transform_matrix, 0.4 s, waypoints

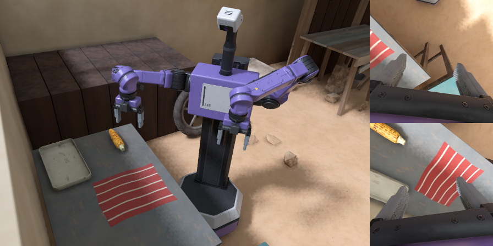R 483 -334 285, 0 0 -100, 0 100 0, 94. L 477 114 286, 0 0 -100, 0 100 0, 94. Base. Camera 1393 141 993, -80 -20 -57, -28 96 6
right matrix: -1.000 0.001 0.000 0.483 0.001 1.000 -0.001 -0.334 0.000 -0.001 -1.000 0.285; gripper: 0.094
left matrix: -1.000 0.000 -0.001 0.477 0.000 1.000 -0.001 0.114 0.001 -0.001 -1.000 0.286; gripper: 0.094
base: 0.000 0.000 0.000

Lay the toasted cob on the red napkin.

right matrix: -1.000 0.000 0.000 0.482 0.000 1.000 0.000 -0.336 0.000 0.000 -1.000 0.284
left matrix: -1.000 0.000 0.000 0.476 0.000 1.000 0.000 0.112 0.000 0.000 -1.000 0.287
base: 0.114 -0.012 -0.229
